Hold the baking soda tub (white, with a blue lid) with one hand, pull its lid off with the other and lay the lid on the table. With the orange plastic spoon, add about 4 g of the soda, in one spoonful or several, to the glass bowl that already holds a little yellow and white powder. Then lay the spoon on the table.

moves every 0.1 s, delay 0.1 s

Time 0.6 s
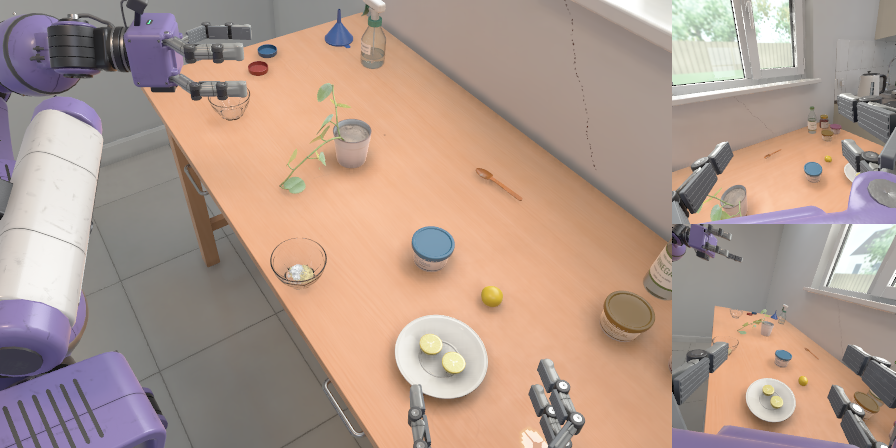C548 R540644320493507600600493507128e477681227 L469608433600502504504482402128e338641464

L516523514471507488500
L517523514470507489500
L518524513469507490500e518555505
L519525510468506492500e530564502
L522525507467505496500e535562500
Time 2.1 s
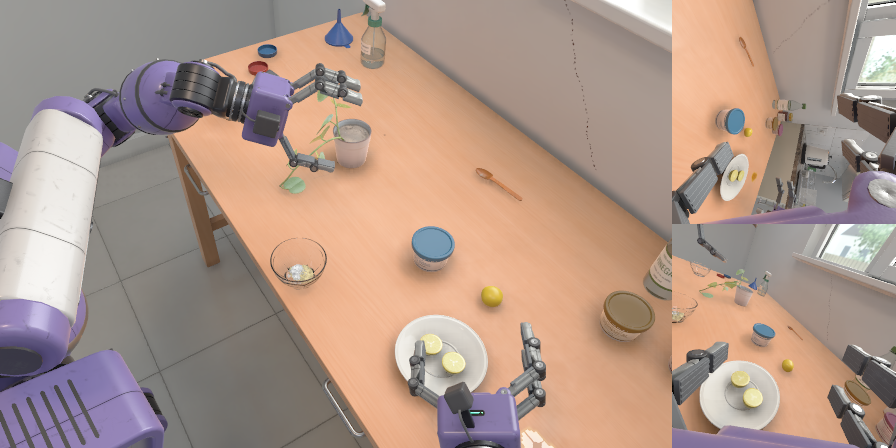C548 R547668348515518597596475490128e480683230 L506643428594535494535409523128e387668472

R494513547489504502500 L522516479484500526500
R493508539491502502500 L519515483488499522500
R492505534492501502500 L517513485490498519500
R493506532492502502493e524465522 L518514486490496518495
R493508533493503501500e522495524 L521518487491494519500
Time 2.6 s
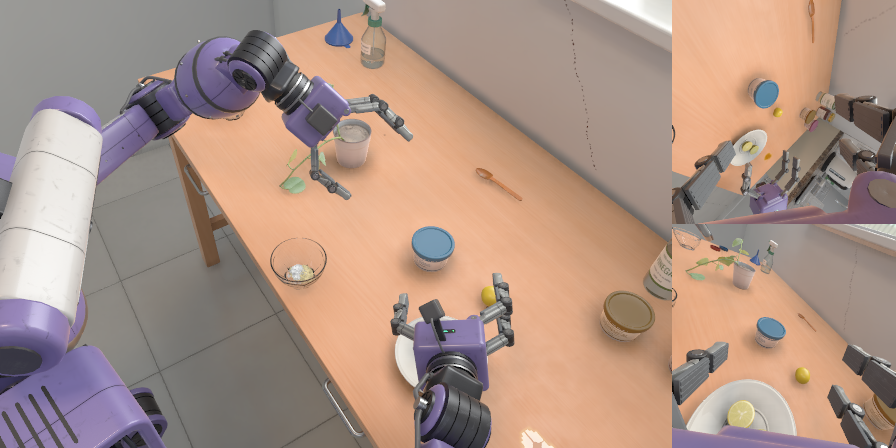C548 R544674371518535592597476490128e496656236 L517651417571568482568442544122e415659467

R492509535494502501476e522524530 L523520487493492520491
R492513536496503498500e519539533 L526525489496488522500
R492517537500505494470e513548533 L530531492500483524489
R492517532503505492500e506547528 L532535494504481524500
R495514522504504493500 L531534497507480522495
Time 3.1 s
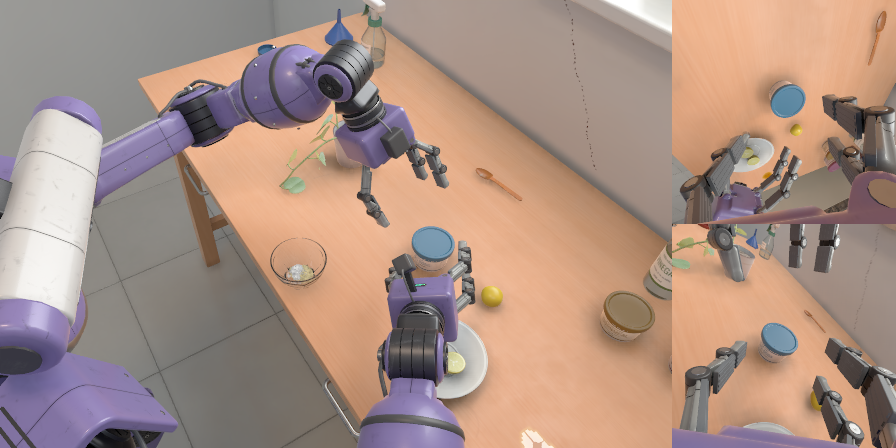C548 R539681391525539589595471486095e507668253 L532665412540591488572477565101e440653454

R497508512503503495500 L524528498507483517500
R498503504502501498500 L517520499506488512500
L510511501504493506500
hold
L501501501500499499500
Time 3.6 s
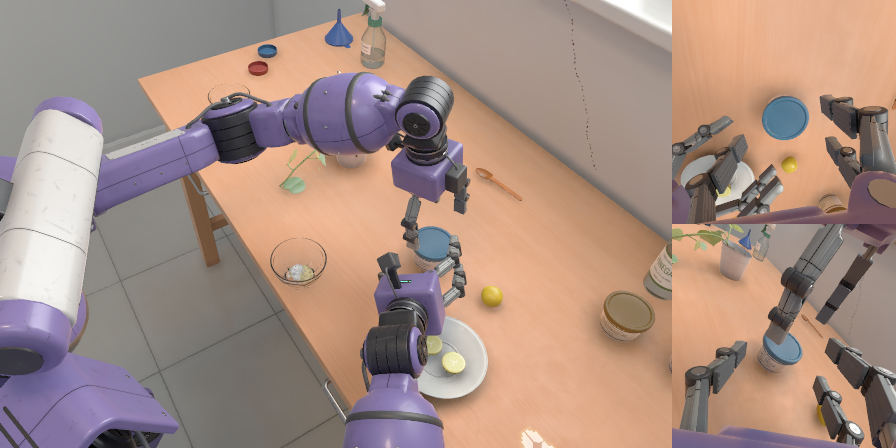C548 R538684395530534589592466482095e506680258 L542677411516599503560488579098e457647436

hold
hold
Re502493499 L500500500
Re505480497
R500500500e507472496
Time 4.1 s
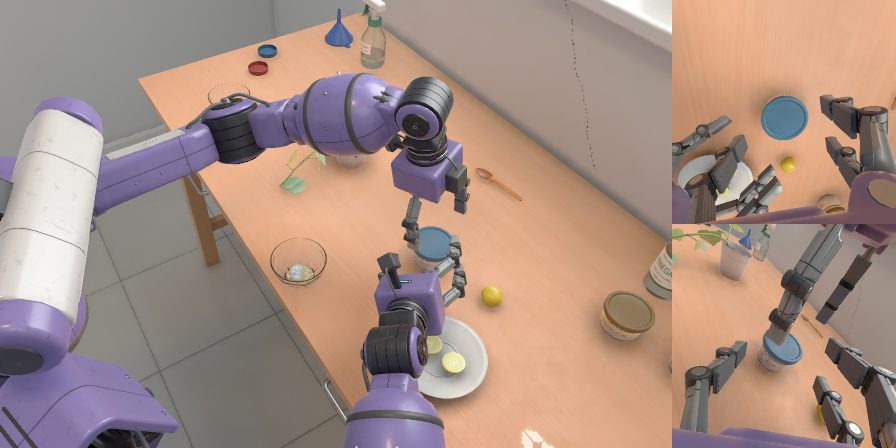C548 R538684395530534589592466482095e507679258 L542677411517598503560487579098e457647436

Re506472496
Re504479497
hold
hold
hold
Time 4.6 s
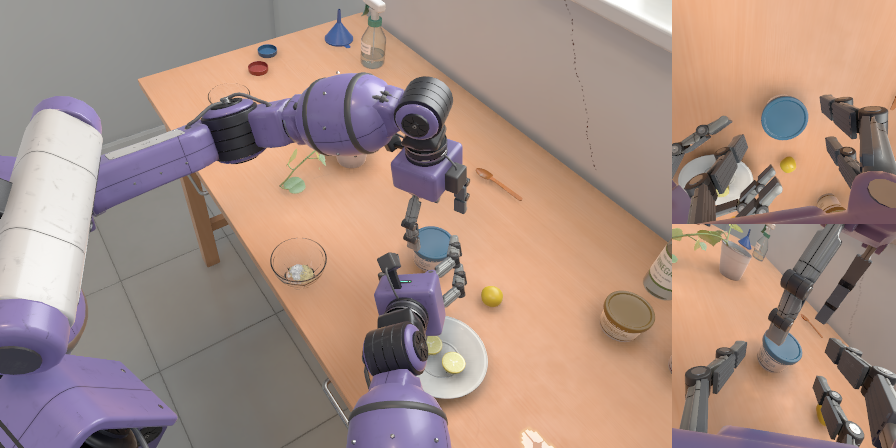C548 R538684395530534589592466482095e509668256 L542677411517598503560487579098e457647436

R502506505 L503508501499500505497
R503512511 L505515501499500510500
R505516515 L507518501498500512500
R506514517500500500497 L506516501499500510500
R506511517 L503509501500500505500
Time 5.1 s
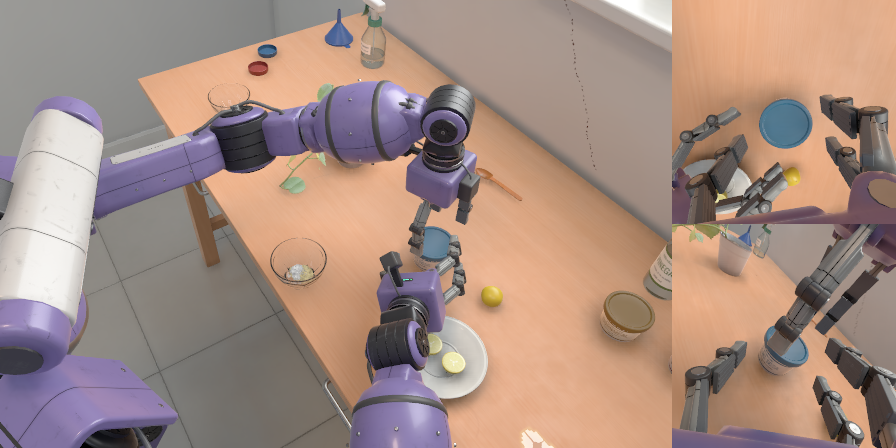C548 R540689400530534589593467482095e510673260 L544683411503600500561498579098e462646429

R505509516500500500495
R505507514 L500499500500500500500
R504507512e504505513
R502504507
hold
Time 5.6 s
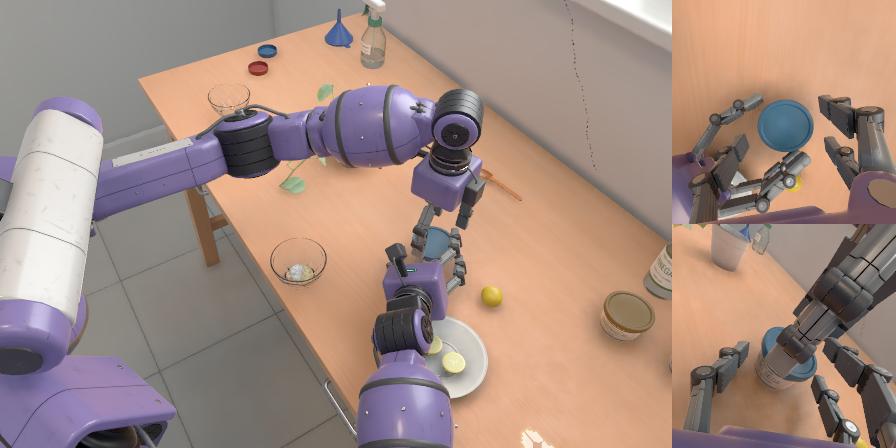C548 R542693408530534589593467482090e512678269 L544684411500600500561500579095e464645425

R500499500
R500500500500501500471
hold
hold
hold
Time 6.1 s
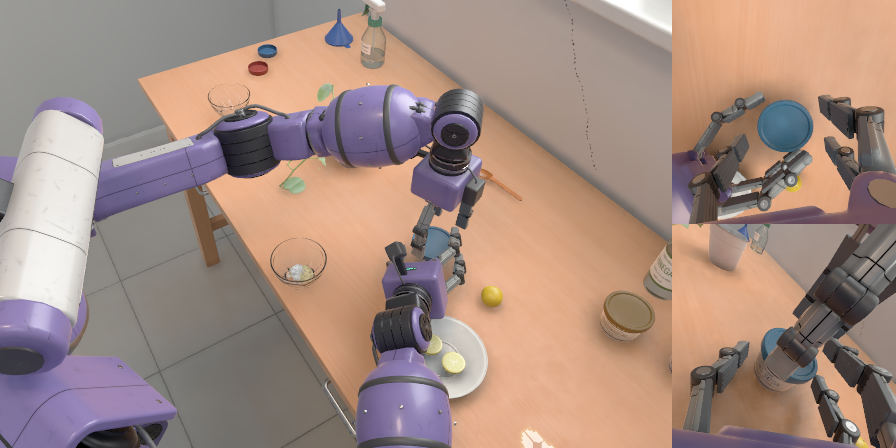C548 R543693408530534589592466481090e512679270 L544684411500600500561500579095e464645425

hold
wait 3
R500500500500500500493
R500500500500500500504
hold
hold
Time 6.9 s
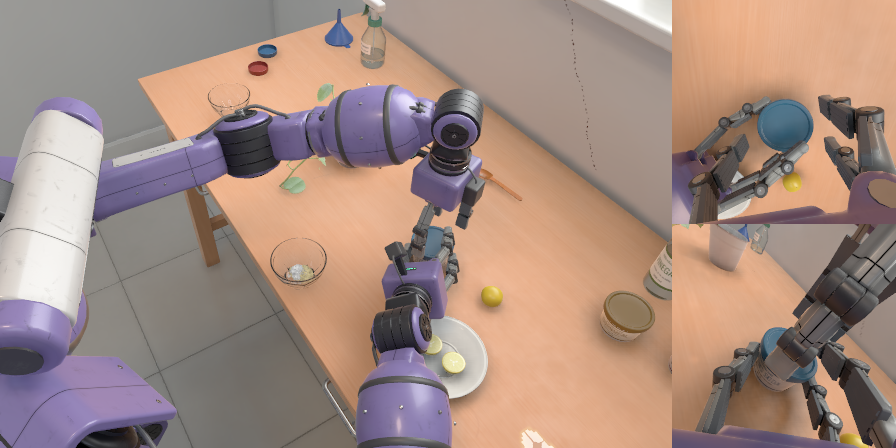C548 R542693408530534589592467481065e512679270 L544684411500600500561500579095e464645425

hold
hold
hold
hold
L500505500500500500497
L499510500500500500494
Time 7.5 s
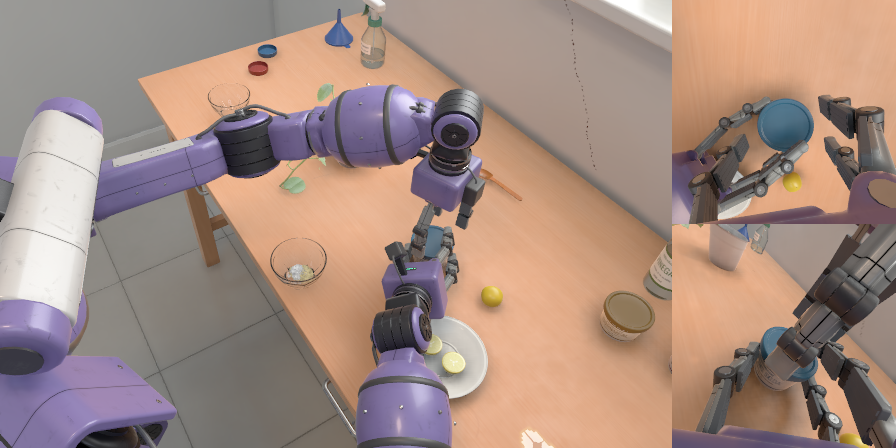C548 R542693408530534589592467481064e512679270 L544685411500600500561500579095e464646425

L499513501
R500500500 L499511501
L500506500
hold
L500500500
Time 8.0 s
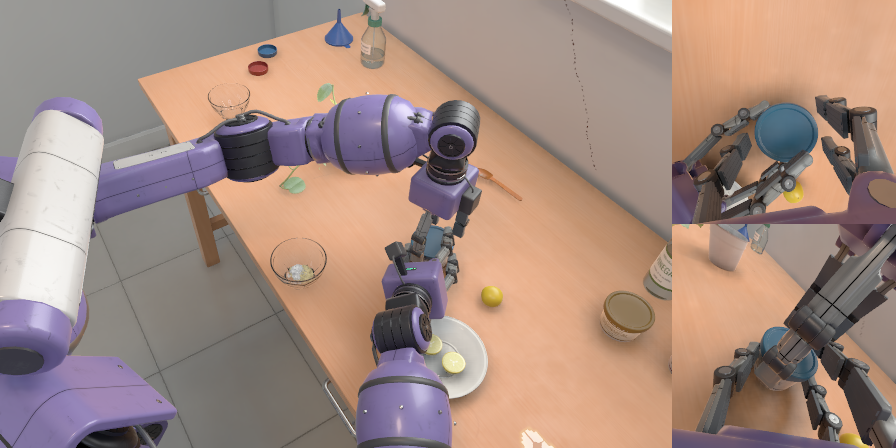C548 R542693408530534589592467481064e512679270 L544689412500600500561500579089e464648426

L500500500500500500482
hold
hold
hold
hold
L500500500500500500494
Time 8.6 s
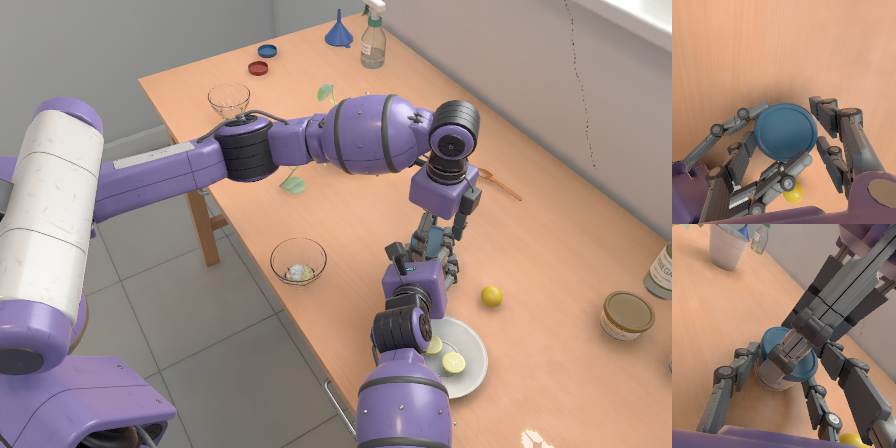C548 R542693408530534589592467481064e512679270 L544689412500600500561500579076e464648426

hold
L500498500
L500497500
L500495500
L500494500
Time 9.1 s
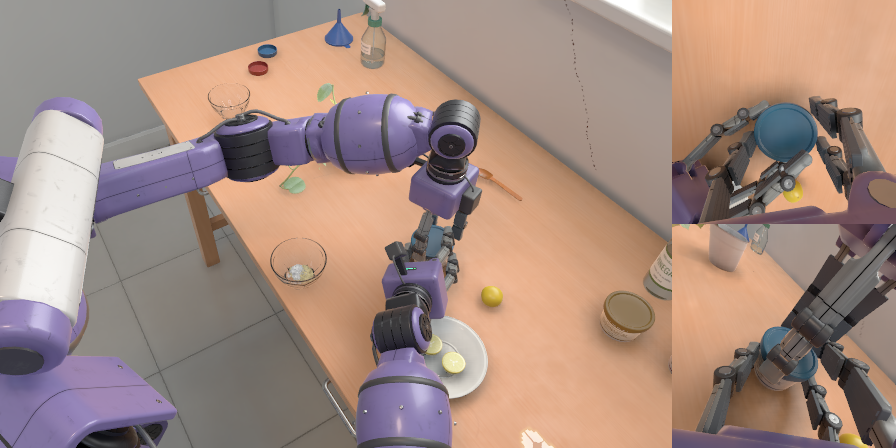C548 R542693408530534589592467481064e512679270 L544689412500600500561500579075e464648426

hold
hold
hold
hold
hold
hold
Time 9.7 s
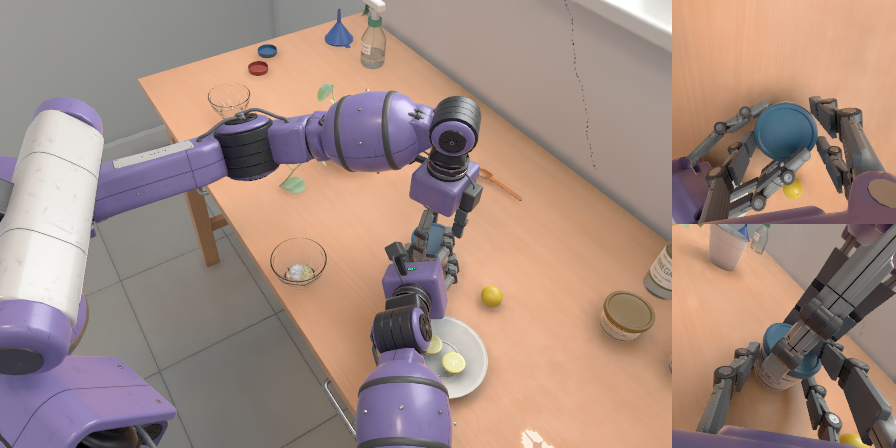C548 R542693408530534589592467481064e512679270 L544687412500600500561500579075e464647426

hold
R500500500500499500536
hold
hold
hold
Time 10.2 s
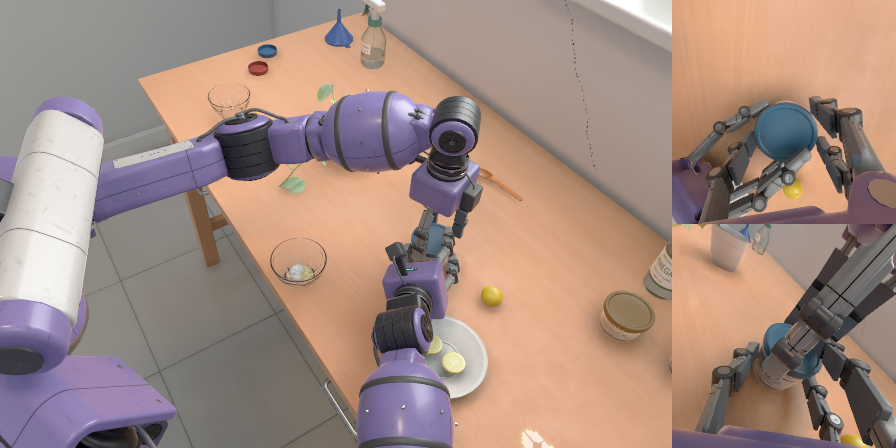C548 R542693408530534589593467482072e512679270 L544687412500600500561500579075e464647426

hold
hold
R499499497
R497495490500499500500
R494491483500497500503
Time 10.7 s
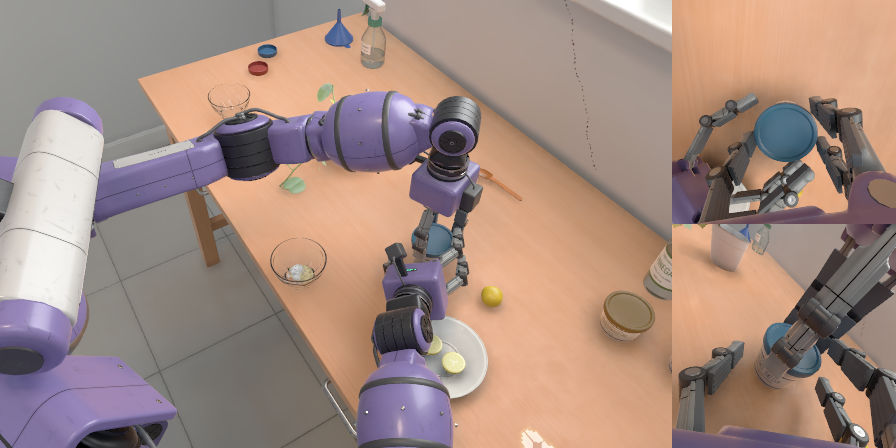C548 R542693407529534589593467482100e512678269 L544688412500600500561500579075e464647426

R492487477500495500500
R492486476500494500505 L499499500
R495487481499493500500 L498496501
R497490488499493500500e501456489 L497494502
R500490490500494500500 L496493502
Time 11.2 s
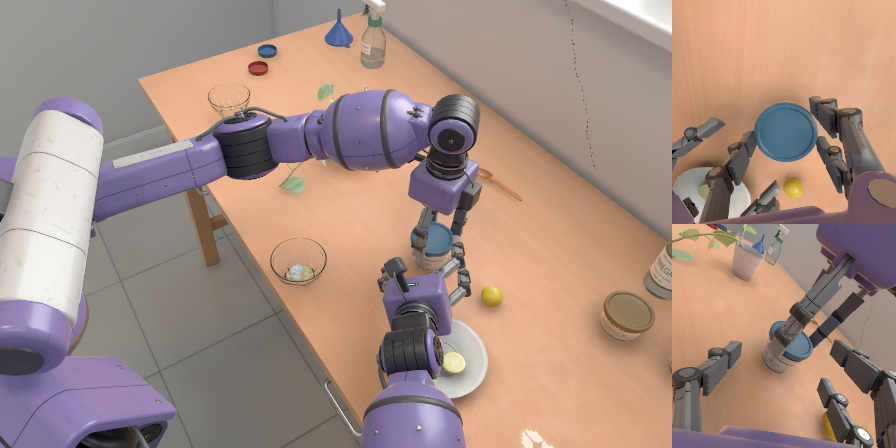C548 R539686396521534592594466492105e511663257 L543686412500600500561500579075e464647426

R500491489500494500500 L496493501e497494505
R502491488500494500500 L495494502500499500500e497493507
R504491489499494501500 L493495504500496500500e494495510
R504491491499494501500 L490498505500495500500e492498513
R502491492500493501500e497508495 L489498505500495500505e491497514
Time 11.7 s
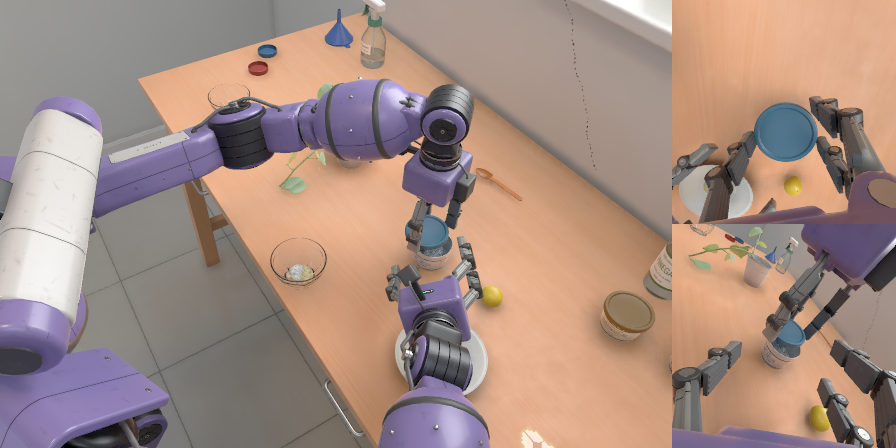C548 R540681390510535593594467502105e510646253 L540683413501600500558499581076e461645430

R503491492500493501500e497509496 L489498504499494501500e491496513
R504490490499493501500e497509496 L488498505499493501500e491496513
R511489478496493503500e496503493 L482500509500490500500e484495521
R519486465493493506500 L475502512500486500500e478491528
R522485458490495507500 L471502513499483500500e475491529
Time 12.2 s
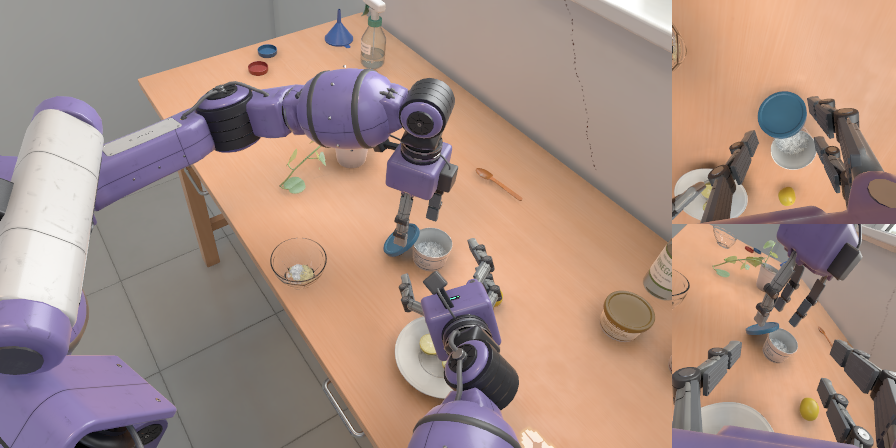C548 R545675379495540591595473517105e507649249 L531683418501600501542499591071e452642442

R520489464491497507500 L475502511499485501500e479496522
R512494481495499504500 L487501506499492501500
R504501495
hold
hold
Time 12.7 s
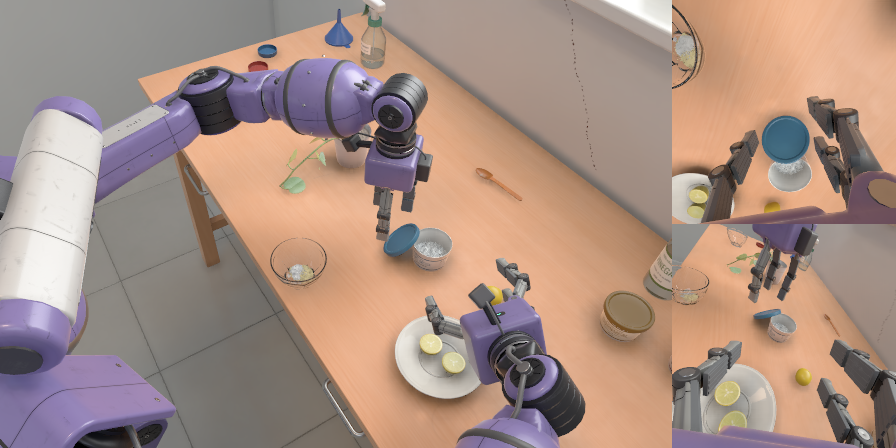C548 R551672370490547588596480522105e506645248 L524683421500600500529500596071e447641448

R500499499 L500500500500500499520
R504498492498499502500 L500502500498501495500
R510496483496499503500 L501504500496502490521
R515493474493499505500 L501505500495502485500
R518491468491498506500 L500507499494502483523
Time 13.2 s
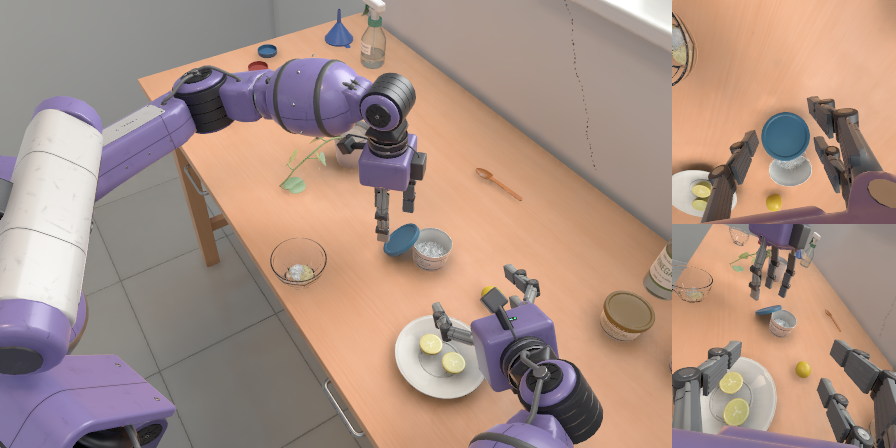C548 R553671365488550585596484523105e506644248 L525685420511599496531500595073e443643452

R519491466491498506500 L500507499493503482500
R519492467491498506500 L501506499493503482500
R515493472492498505500 L501506499492503481500
R511495480494499504500 L501506499492503481500
R505498491 L501507499493503482500
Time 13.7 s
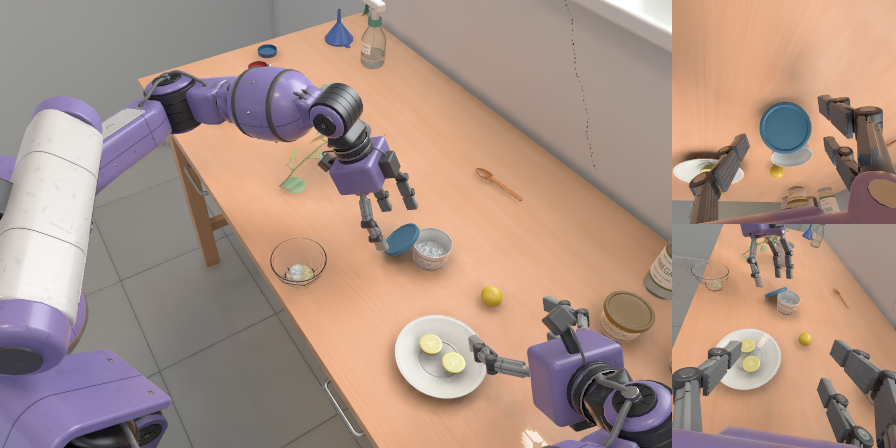C548 R563666348479561577596498528105e508642251 L525688420543588483536501593094e426652463

R502500498 L502507498494503484500
L504508497496502489500
L506509497498501495497e494507501
L507510496499500498500e502504499
L506509498499500499476
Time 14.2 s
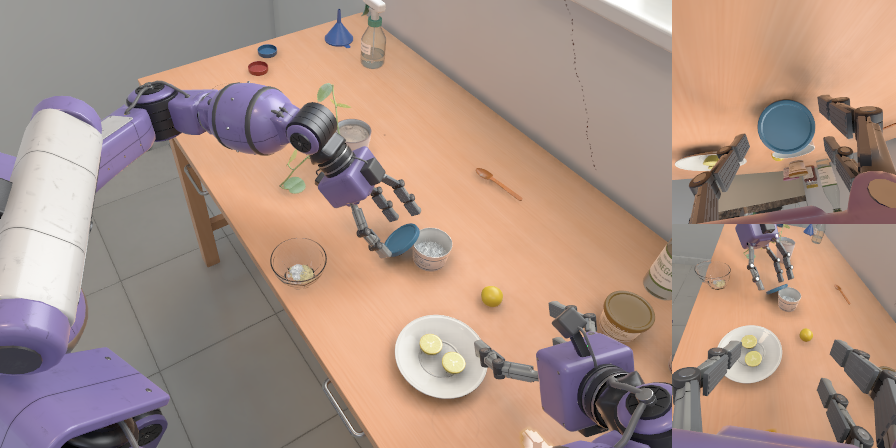C548 R563666346478562576596500528105e509642252 L527693418560576475539499592092e415661467

L504505499
hold
hold
hold
L500501500500499501494
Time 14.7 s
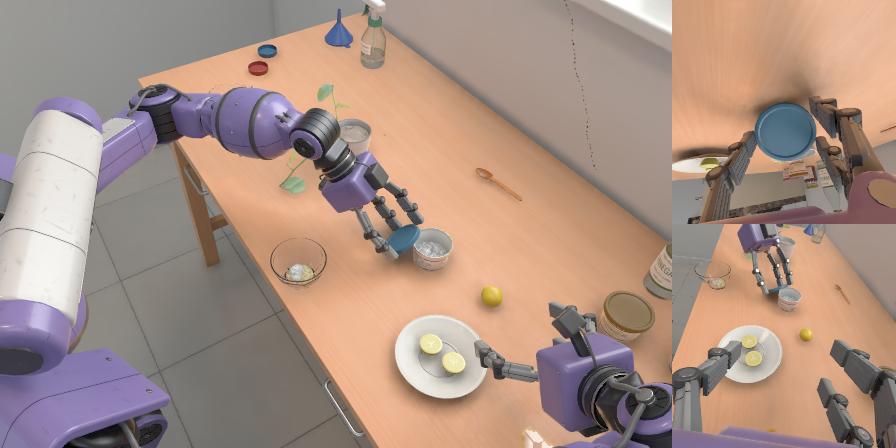C548 R563666346478562576596500528105e509643252 L528694418560576474539500592075e415662467

hold
L500500500500500500500
hold
L499499500
L496494502
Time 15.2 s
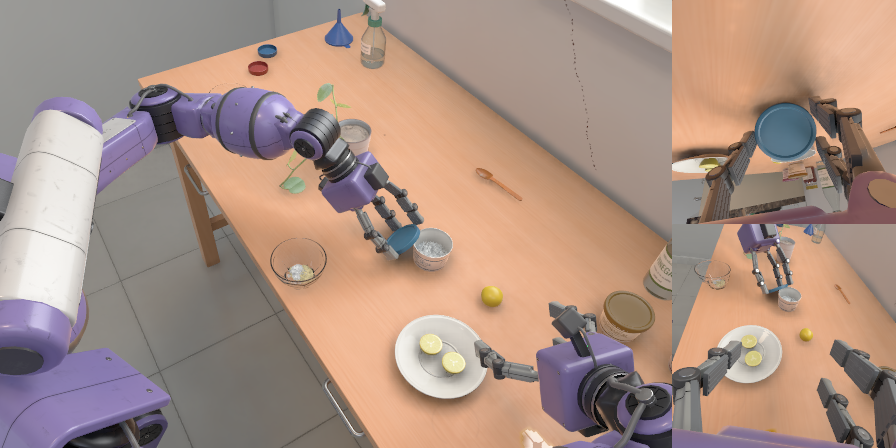C548 R563666346478562576596500528105e509643252 L528694418560576474539500592075e415662467

L493488503501499502500
L490490505501495508500
L489495505502491513500
L489500506503489517500
L488502506503488519500
